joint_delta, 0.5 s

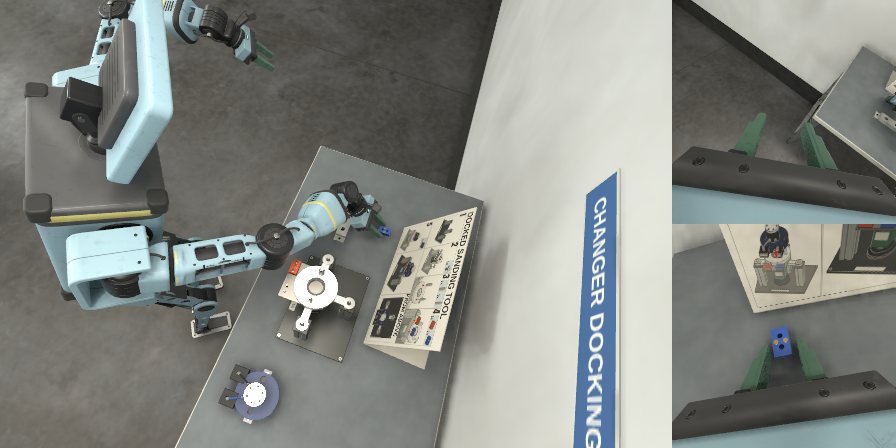R joints 94 5 -93 39 -143 67 89, 740 -197 18, 55 -43 -71, -61 -79 0, 36. L joints 114 82 -82 118 -106 57 30, 532 391 268, 72 -14 -68, -19 -98 0, 50. Torso joints 458. Base. Camera 330 -643 1154, 21 40 -89, 94 -33 8

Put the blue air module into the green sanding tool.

R498494501486500494496464 L500500500500501500500500 B500500500
